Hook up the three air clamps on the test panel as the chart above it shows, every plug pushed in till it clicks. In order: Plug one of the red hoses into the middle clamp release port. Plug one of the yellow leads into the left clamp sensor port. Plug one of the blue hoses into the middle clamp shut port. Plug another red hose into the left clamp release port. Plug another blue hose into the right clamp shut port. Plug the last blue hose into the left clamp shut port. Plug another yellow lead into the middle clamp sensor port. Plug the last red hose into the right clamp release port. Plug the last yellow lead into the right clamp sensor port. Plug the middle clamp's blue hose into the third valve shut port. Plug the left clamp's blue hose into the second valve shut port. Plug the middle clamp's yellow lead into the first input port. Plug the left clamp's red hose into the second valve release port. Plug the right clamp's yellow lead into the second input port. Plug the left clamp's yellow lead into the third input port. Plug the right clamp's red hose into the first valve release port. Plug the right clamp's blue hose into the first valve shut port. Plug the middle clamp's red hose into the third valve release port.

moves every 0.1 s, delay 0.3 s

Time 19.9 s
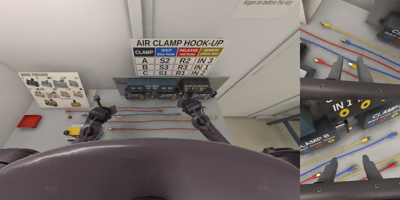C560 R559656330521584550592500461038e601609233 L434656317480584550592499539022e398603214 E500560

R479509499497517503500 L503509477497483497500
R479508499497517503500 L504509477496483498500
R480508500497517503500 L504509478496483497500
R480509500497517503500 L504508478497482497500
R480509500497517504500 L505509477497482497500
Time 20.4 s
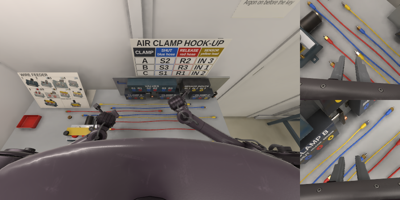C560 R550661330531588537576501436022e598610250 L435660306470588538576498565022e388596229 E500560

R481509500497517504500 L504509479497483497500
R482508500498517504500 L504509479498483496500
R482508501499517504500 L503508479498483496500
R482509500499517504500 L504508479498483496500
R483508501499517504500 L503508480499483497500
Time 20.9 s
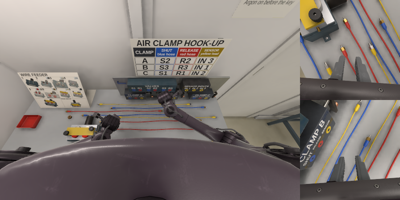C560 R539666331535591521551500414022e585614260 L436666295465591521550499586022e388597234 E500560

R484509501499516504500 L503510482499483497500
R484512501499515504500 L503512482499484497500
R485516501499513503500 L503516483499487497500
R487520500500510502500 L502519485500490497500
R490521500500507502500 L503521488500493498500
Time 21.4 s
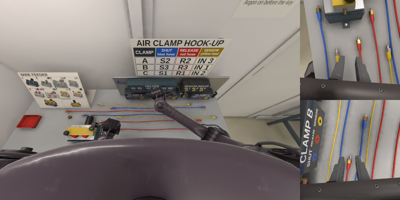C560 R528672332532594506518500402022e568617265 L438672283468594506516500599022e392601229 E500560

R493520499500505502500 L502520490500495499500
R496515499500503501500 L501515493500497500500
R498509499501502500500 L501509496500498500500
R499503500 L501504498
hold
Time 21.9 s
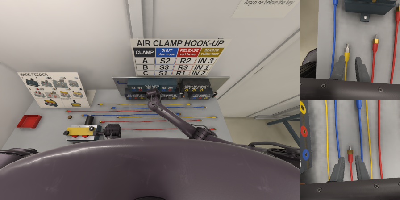C560 R522683332530596500502499400022e557618264 L438682277471596500500500600022e402607218 E500560

R500499500500500501500
hold
hold
hold
hold
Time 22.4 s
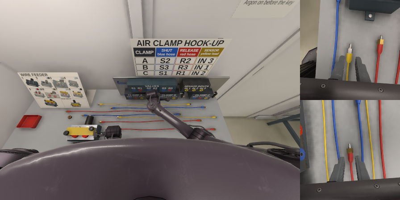C560 R521684333529596500501500400022e556618264 L438684276471596500499500600022e404608216 E500560

R502499499 L502499500
hold
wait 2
R502507499
R502514499
R501518498
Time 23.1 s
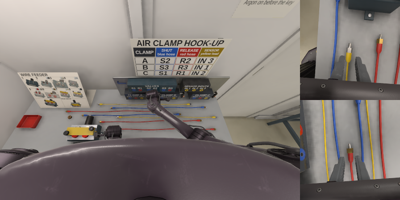C560 R521684333529596500501500400022e557618264 L439684277471596500499500600022e404608217 E500560

R501519498500501500500
R501515499
R501508499
hold
R501501499
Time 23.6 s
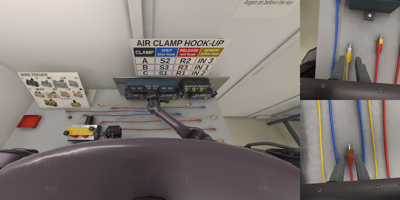C560 R522692332529596500500500400022e552619262 L439684277471596500499500600022e404608217 E500560

R501501499500500500478
hold
hold
hold
hold
hold
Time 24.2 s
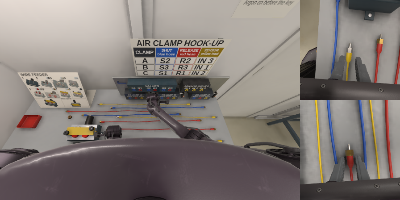C560 R522694333529596500500500400022e551619262 L439684277471596500499500600022e404608217 E500560

hold
hold
R501497498500498500500
R501491498500496500500
R501482499500493500500
R502477499500491500500
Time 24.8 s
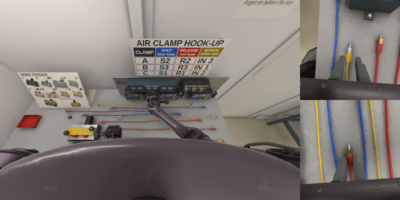C560 R522693333529596500501500400012e552619262 L439684277471596500499500600022e404608217 E500560

R503477499500488500500
R505479499500485500500
R506484500500483500500
R507489501500482500500
R507491501500481500500
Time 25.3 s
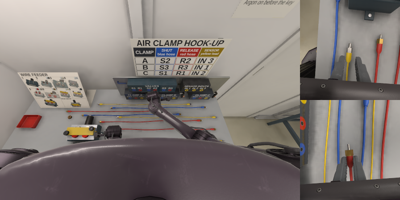C560 R523682333529596506521500402012e561619262 L439684277471596500499500600022e404608217 E500560

R508492501500481500500
R508493501500481500500
R508494501499482500500
R509495502500482500500
R510496503500481501500
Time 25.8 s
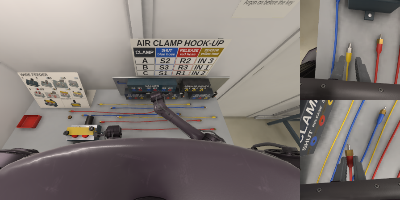C560 R526678333525596515551500414012e568620258 L439684277471596500499500600022e404608217 E500560

R511497503500481501500
R511498502500481500500
R510499502500481500500
R510500503500482500500
R509501503500482500500
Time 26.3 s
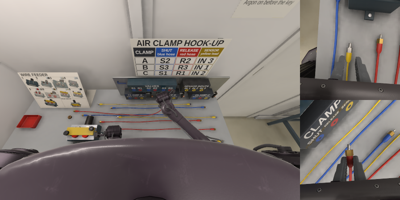C560 R531676335518596522578500437012e572621250 L439684277471596500499500600022e404608217 E500560

R509502503500481500500
R509503503500481500500
R509503503500482500500
R508505505500484500500
R506506508500486500500
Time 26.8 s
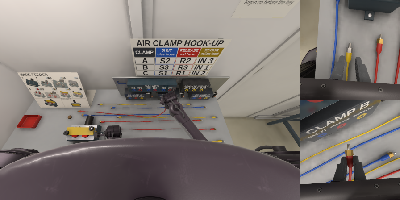C560 R536677338508596527596500472012e570622241 L439684277471596500499500600022e404608217 E500560

R504507511500488500500
R502507513501491500500
R501506511501495500500
R501503506500498500500
R501501502
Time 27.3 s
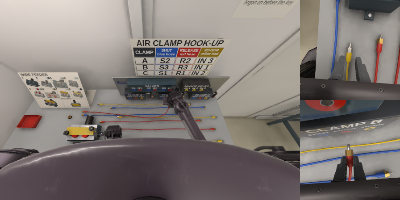C560 R539680342501596528600500496012e566623240 L439684277471596500499500600022e404608217 E500560

R501500500500499500500
R500499499
hold
hold
hold
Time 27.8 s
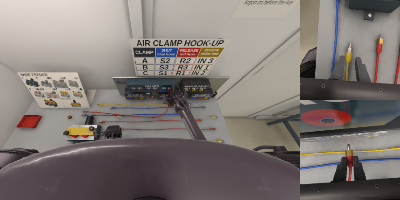C560 R539682345500596528600500500012e565623243 L439684277471596500499500600022e404608217 E500560

R501499503
R501498506500501501500
R500498507
R500499506
R500499506
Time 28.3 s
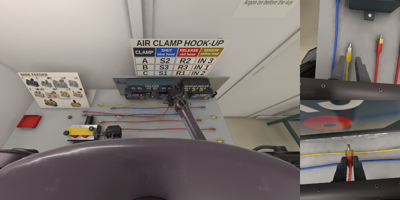C560 R539682347500596528600500499012e564623244 L439684277471596500499500600022e403608217 E500560

R501499505
R501499504501500500500
hold
L501500500
hold
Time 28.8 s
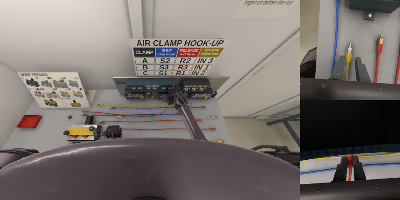C560 R539682349500596527600500499012e563623247 L439684277471596500499500600022e404608217 E500560

hold
R501499504
R501499506
R501498507
R501498509
R501498511
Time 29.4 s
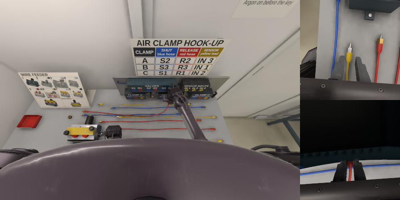C560 R539682350500596528600500499012e563623248 L439684277471596500499500600022e404608217 E500560

R501498512
hold
hold
R501498505
R501498502
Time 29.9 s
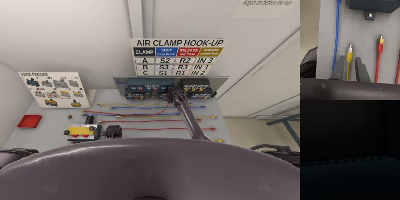C560 R539682352500596526600500499012e562622251 L439684277471596500499500600022e404608218 E500560

R501499500
R501499497
hold
hold
hold
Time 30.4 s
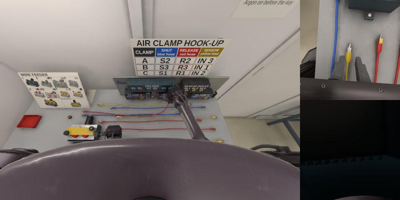C560 R539682351500596528600500499012e563622248 L439684277471596500499500600022e404608217 E500560

R501499499 L500505497
R501499500 L499512496500501501500
L499518496
L500519498
L500515499
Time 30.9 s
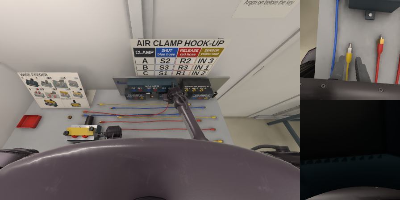C560 R539682351500596528600500499012e563622248 L438687276471596500500500600022e406609214 E500560

L500508499
L501503499
L501501499
hold
R501499499500500500510 L501501499500500500478
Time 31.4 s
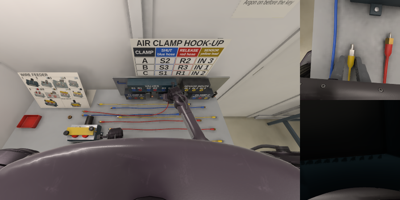C560 R539682351500596528600500499012e563622248 L438693276470595500500500600022e414611209 E500560

hold
hold
hold
hold
hold
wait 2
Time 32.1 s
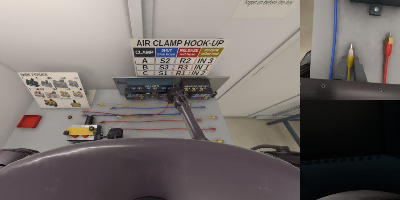C560 R539682351500596528600500499022e563622248 L438693276470595500500500600012e414611209 E500560

hold
hold
R499499499
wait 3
R501496498 L500497499500501500500
R503492495 L501491499500502499500
R505485491500501500500 L501483500500503499500
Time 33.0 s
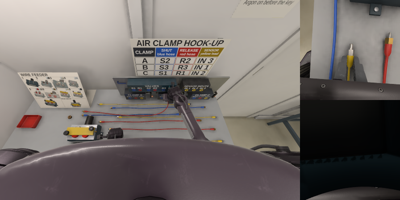C560 R539682351500596528600500499022e563622248 L438693276470595500500500600012e414611209 E500560

R507480489501502500500 L502477501500505500500
R507480488500505500500 L506474506500508500500
R507482488500508500500 L509475512500512500500
R507488489500512500500 L513479518500515500500
R508493489500516500500 L518482521500517500500
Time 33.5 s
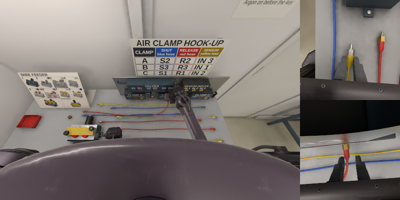C560 R541675347500596529600500497022e563623245 L439685277471596502507500600012e406609213 E500560

R508495489500518500500 L520483523500518500500
R507496489500518500500 L521483524500518500500
R507497489500518500500 L521486524500518499500
R508498490500518500500 L521489526500519499500
R508499490500518500500 L521493526500519500500
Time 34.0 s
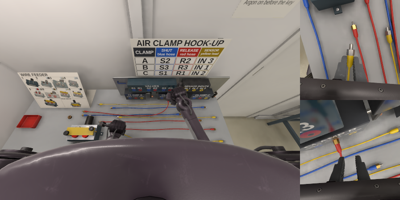C560 R544669341508596527595501470022e568623240 L447675288473596511537500593012e397606230 E500560

R508499489500518500500 L522496528500519500500
R508500489500518500500 L522498528500518499500
R508500489500519500500 L522499528500518499500
R508500489500519500500 L522499528501519500500
R508501489500518500500 L522499528501519500500
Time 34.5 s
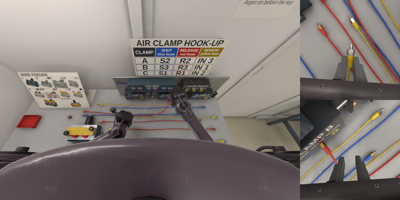C560 R549669336517596523579501439022e575621241 L459671303479596519567500574012e403611236 E500560

R507504490500518500500 L521501528500519499500
R507506491500518499500 L520504527500519499500
R506508492500519499500 L520507527500519500500
R506510492499519500500 L520508527501518500500
R506510493500518500500 L519509527501518499500
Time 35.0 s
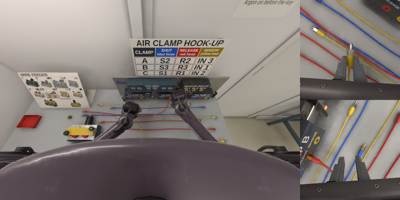C560 R553670331524596516553501415022e580620242 L470671319487596525589500546012e418619238 E500560

R506510493500518500500 L518509526500518499500
R505511493500518500500 L516510525500516500500
R504513494500517500500 L512510524501513500500
R503515495500514500500 L507509521501509499500
R501515496500510500500 L503508517500506499500
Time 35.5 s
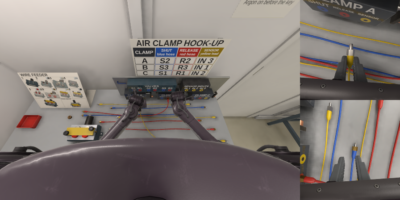C560 R556676327528596506520500402022e580619245 L481677334497596527599500512012e435623241 E500560

R500511497500506500500 L501506512500503500500
R500507498500503500500 L500503507
R500504499 L499501502501501500500
hold
L499499499500500500500
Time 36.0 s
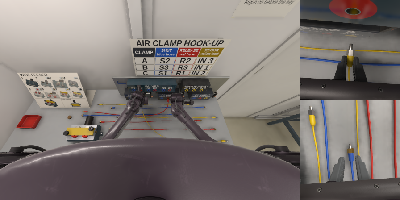C560 R557684325529596500499500400022e576620245 L484682344501596528600499499012e443623247 E500560

L500499499
hold
L499499501
L498497504
L498497506500499500500
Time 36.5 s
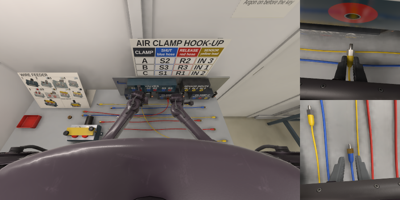C560 R557684325529596500499500400022e576620246 L484682344501596528600499499012e443623248 E500560

L499498507
L499499507
L499499506
L499499504
hold
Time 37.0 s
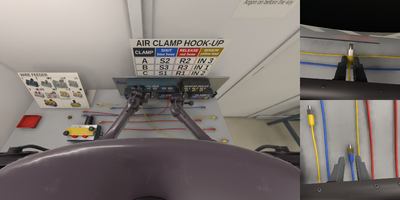C560 R557684325529596500499500400022e576620246 L483681348500596528600500500012e444622250 E500560

hold
hold
L499499504
L499498506
L499498507
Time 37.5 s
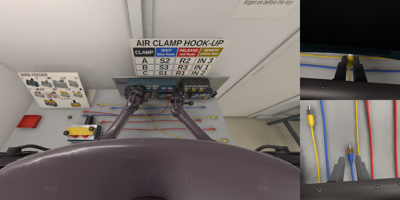C560 R557684326529596500499500400022e576620246 L483681349501596527600500500012e445622252 E500560

L499498509
L500498510
L500498511
L499497509502500500500
L499497507
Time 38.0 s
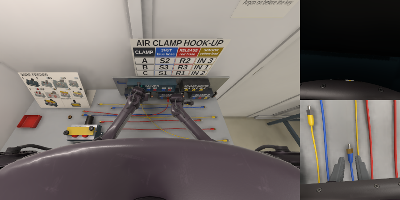C560 R557684326529596500499500400022e576621247 L483681351500596526600500499012e446622254 E500560

L499498505
L500498502
L500498499
L500499497
hold
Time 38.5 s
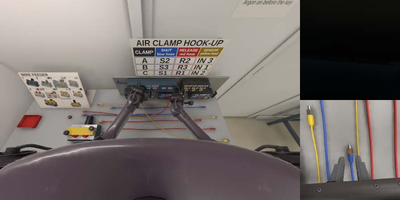C560 R557684326529596500499500400022e575621246 L483681351500596527600500500012e446621254 E500560

hold
hold
hold
hold
hold
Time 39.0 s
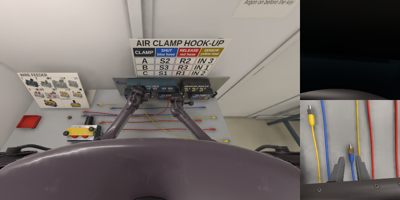C560 R557684325529596500499500400022e576620245 L483681350500596528600500500012e446622252 E500560

hold
R500506499
R500513499501500499500 L500499499
R499517498
R499518498500499500500
R500513499500499500500
R500507500
